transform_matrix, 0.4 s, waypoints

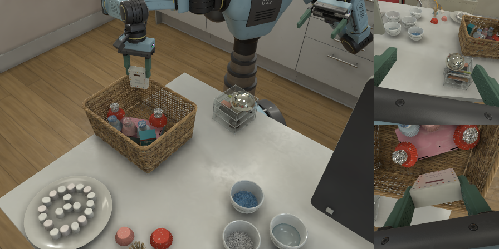R 217 -550 229, 10 -7 -99, -61 -79 -1, 60. L 365 28 347, 41 -85 -34, -91 -41 -8, 110. Camera 1140 -743 913, -65 26 -71, 37 93 0
right matrix: 0.786 -0.610 0.104 0.217 -0.606 -0.792 -0.070 -0.550 0.125 -0.008 -0.992 0.229; gripper: 0.060
left matrix: 0.072 -0.910 0.408 0.365 -0.343 -0.407 -0.847 0.028 0.937 -0.079 -0.341 0.347; gripper: 0.110

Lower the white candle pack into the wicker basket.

right matrix: 0.767 -0.634 0.100 0.204 -0.629 -0.773 -0.080 -0.566 0.128 -0.001 -0.992 0.225; gripper: 0.059
left matrix: 0.073 -0.910 0.408 0.365 -0.343 -0.407 -0.847 0.028 0.937 -0.078 -0.341 0.346
